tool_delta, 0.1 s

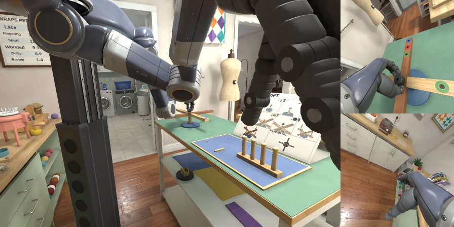R 91 42 108, 2 100 1, 15 0 -99, 96, tips 15 -12 123, 21 106 124, 4 106 125, -13 107 122, -28 104 102. L 141 245 1211, 0 100 -1, -52 0 -85, 35, tips 15 -21 125, 24 -71 125, 6 -71 125, -10 -42 57, -22 -41 51. Base. Camera 375, -1 22 98, 100 4 0

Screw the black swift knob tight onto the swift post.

R500500500 L500499500501499449499t500500500i500500500m500500500r500501505l501502505 B500500500
